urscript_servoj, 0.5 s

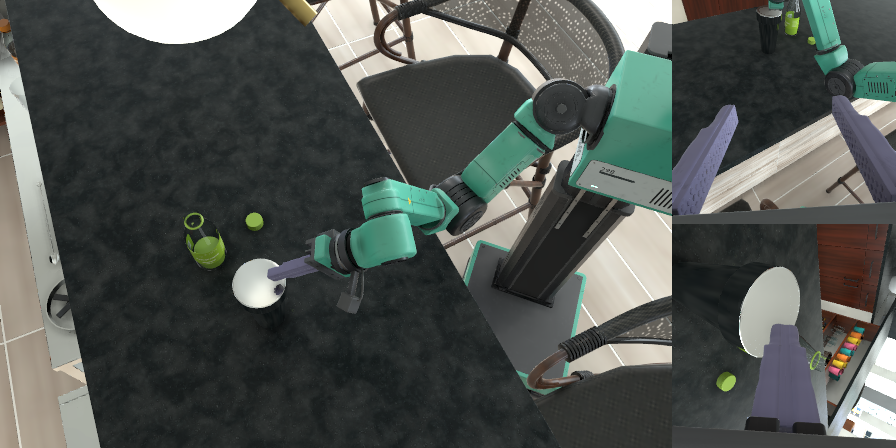R joints 43 24 23 94 151 96 -67, 516 -557 1203, 26 -75 -60, 20 -57 80, 0. L joints 65 43 -20 107 -68 84 -9, 371 34 1383, 14 -89 -43, -96 -23 17, 80. Torso joints 873. Camera 821 -312 2070, -44 -19 -88, -37 93 -2
servoj([0.7539, 0.4243, 0.3982, 1.6456, 2.6364, 1.6698, -1.1742]) # right
rq_move(255) # right
servoj([1.1283, 0.7532, -0.3488, 1.8612, -1.1874, 1.4748, -0.1519]) # left
rq_move(0) # left
set_torso([0.873])

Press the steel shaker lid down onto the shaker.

servoj([1.1137, 0.4102, 0.5589, 1.2258, 2.4998, 1.6731, -1.3352]) # right
servoj([1.1327, 0.7524, -0.3495, 1.8596, -1.1862, 1.4765, -0.1500]) # left
set_torso([0.872])
